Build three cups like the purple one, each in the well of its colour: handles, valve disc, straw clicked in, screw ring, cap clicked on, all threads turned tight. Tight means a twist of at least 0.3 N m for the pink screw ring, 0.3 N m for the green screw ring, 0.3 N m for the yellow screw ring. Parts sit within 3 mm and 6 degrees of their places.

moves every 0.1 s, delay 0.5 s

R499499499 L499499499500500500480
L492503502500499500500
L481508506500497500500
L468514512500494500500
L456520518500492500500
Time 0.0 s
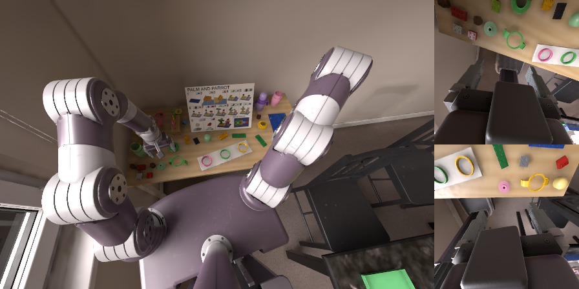C562 R585680350500600499595501533094e566562322 L436680330500600501595500532094e440560298

L449523521500491500500
L446524522501490500500
L445525522501490501500
L445525522501491501500
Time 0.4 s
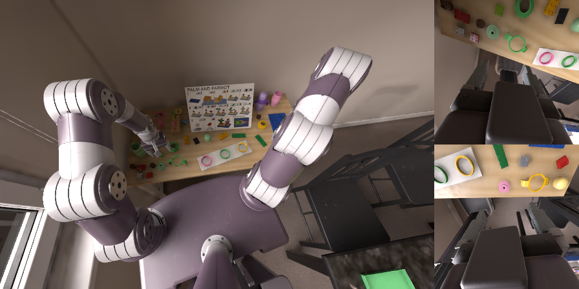C562 R584680350500600499595501533094e566562322 L426684334500600500593500538074e434564301

L446524521500491501500
L447523521500490501500
L454520519501492501500
L464516514501494501500
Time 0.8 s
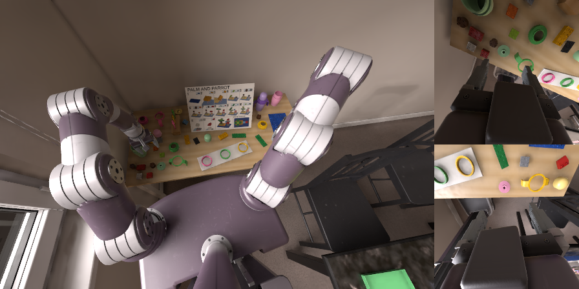C562 R585680350500600499595501533094e567562322 L403695344501600500586500550074e420578307

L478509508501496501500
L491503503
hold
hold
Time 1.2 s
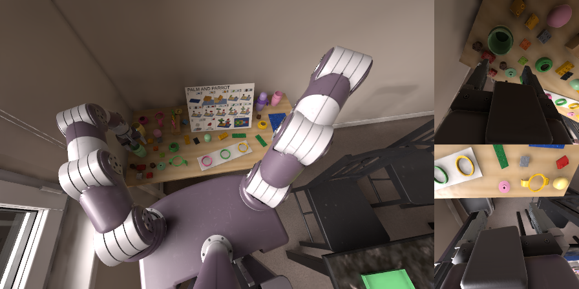C562 R585680350500600499595501533094e567562321 L383704352501600499579500561074e409596310

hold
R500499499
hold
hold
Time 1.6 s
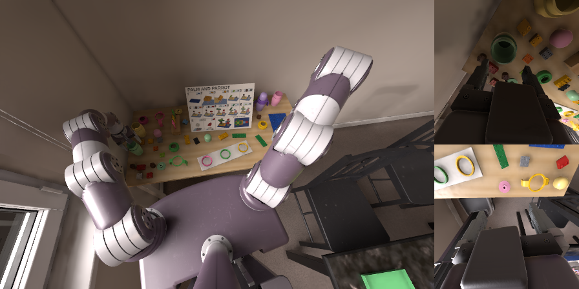C562 R585680350500600499595501533094e567562321 L379706354500600500578500563074e406602310

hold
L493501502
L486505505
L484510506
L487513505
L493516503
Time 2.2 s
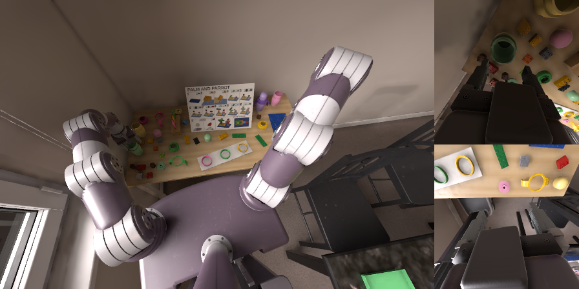C562 R585680350500600499595501533094e567562321 L379706354500600500578500563074e406602310

L498516500
L500510499
hold
hold
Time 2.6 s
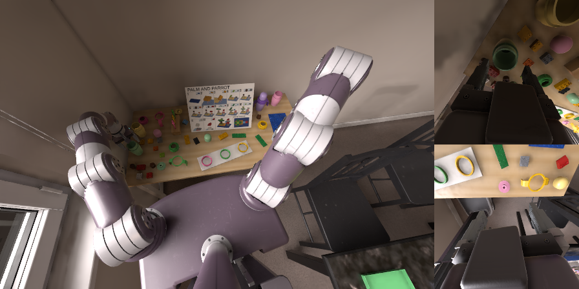C562 R585680350500600499595501533094e567562321 L373710356500600500578500563074e404611310

L500499499500500500460
L500499499500500500460
L500499499500500500460
L500499499501500500490
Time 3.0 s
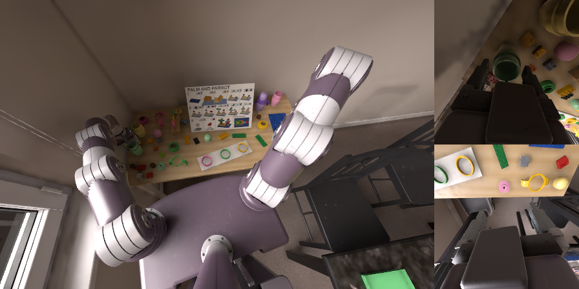C562 R585680350500600499595501533094e567562321 L373715357500600500578500563074e403616310

L500499499501500500490
L500499499500500500490
hold
hold
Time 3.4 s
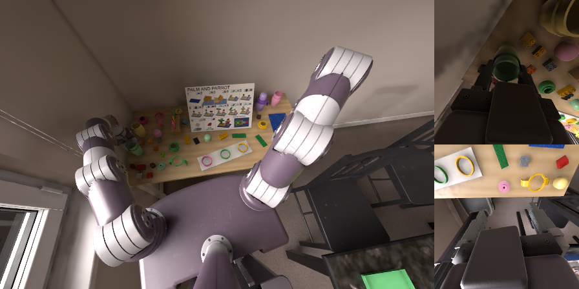C562 R585680350500600499595501533094e567562321 L373715357500600500578500563054e403616310

hold
hold
L500486499
L501474499
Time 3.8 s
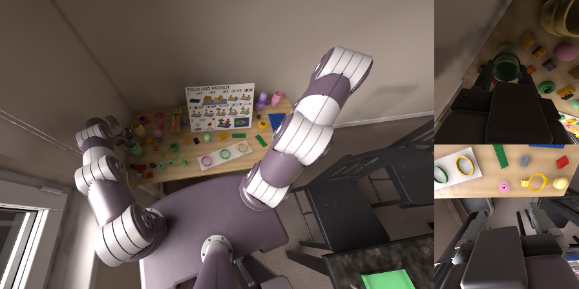C562 R585680350500600499595501533094e567562321 L373715357500600500578500563054e403616310

L505469497
L511471495
L527477490
L542484485
L553489482
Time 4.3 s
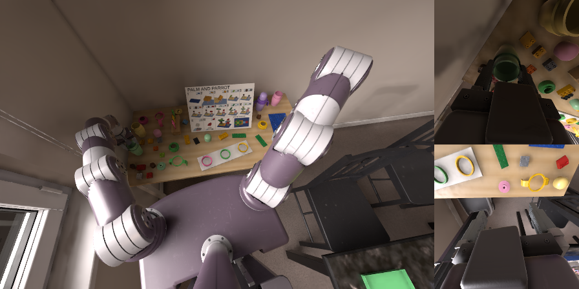C562 R585680349500600499595501533094e567562321 L373711357500600500578500563054e404611310

L557491481
L559493480
L559494479
L559494480
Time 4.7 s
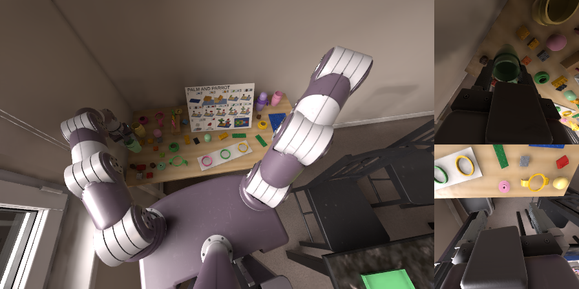C562 R585680350500600499595501533094e567562321 L381701354500600501578500563054e409595310

L559495480
L559497480
L559498480
L558499480
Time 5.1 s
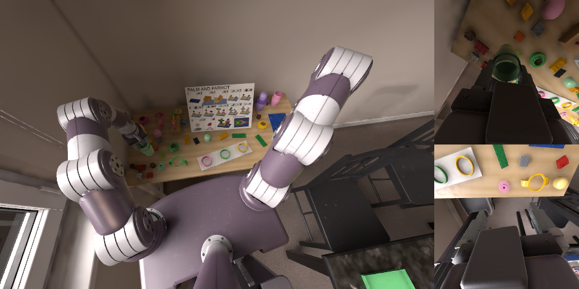C562 R585680350500600499595501533094e567562321 L405698347499600501578500563054e422582309

L558499480
L559500479
L559501480
L559503480500500500500
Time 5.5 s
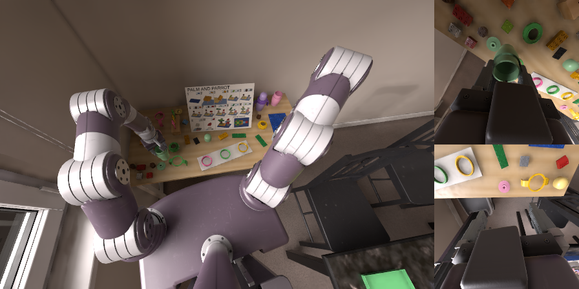C562 R585680350500600499595501533094e567562322 L433696338500600501578500563054e437576308

L558504480
L557505481
L554505483
L544505486
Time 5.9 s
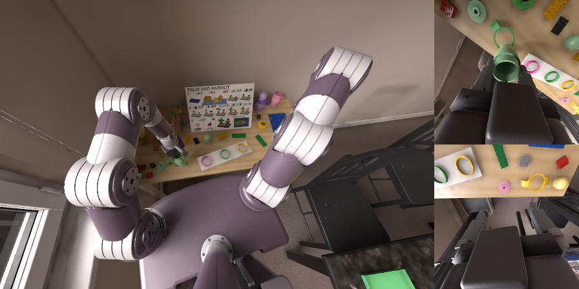C562 R585680350500600499595501533094e566562322 L458696330500600501578500563054e455573306

L532504489
L518501494
hold
hold
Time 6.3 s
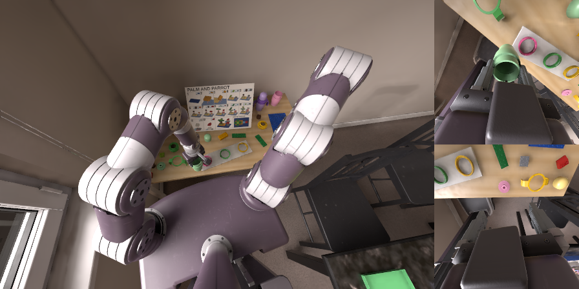C562 R584680350500600499595501533094e566561322 L482698322499600501578500563054e473575302

L499500499
hold
hold
B500498503
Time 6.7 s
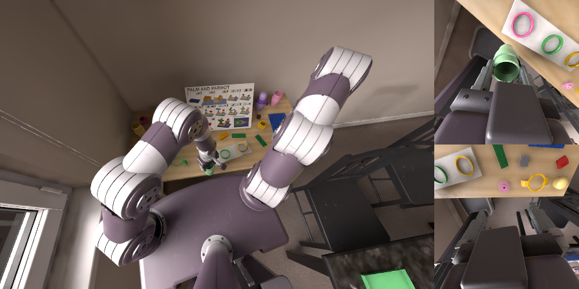C562 R584680350500600499595501533094e566561322 L491699320500600500578500563054e479576300

B501491510
B502480521
B503469532
B503460543
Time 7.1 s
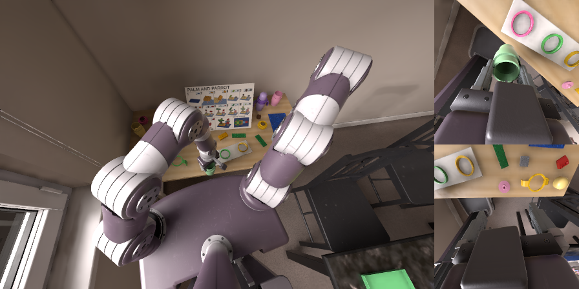C562 R584680350500600499595501533094e566561322 L491700320500600500578500563054e479577300

B504453551
B506447558
B507442562
B507439565
